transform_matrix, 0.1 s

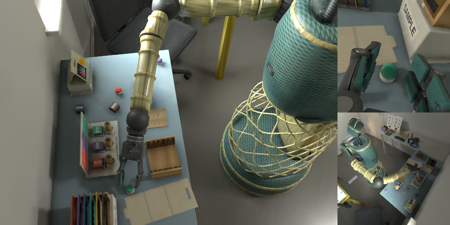R 839 330 61, 29 77 -56, 93 -36 -1, 51. Camera 763 769 1240, -9 -51 -85, -98 18 -1
matrix: 0.209 0.933 0.294 0.839 0.519 -0.360 0.775 0.330 0.829 -0.009 -0.560 0.061; gripper: 0.051

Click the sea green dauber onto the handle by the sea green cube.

matrix: 0.200 0.933 0.300 0.842 0.514 -0.360 0.779 0.338 0.834 -0.002 -0.551 0.045
